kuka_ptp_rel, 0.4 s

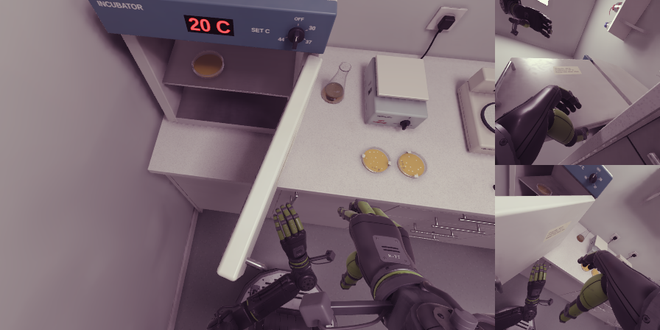R joints 150 10 -81 90 113 -102 85, 291 45 1259, 0 0 -100, 100 0 0, 96, tips 15 -12 123, 21 106 124, 4 106 125, -13 107 122, -28 104 102. L joints -1 9 -49 111 61 75 -95, 411 115 931, 87 49 -2, -1 -1 -100, 40, tips 15 -19 124, 21 -74 125, 4 -75 125, -13 -75 122, -27 -77 109. Torso joints 340. Camera 233 199 1716, 37 6 -93, 14 -99 -1

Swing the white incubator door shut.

R: PTP_REL {A1 0.01, A2 -0.07, A3 -0.01, A4 -0.06, A5 0.00, A6 0.00, A7 0.00}
L: PTP_REL {A1 -1.23, A2 3.30, A3 5.78, A4 9.22, A5 8.85, A6 -7.66, A7 -3.92}
L: GRIP(40.6)
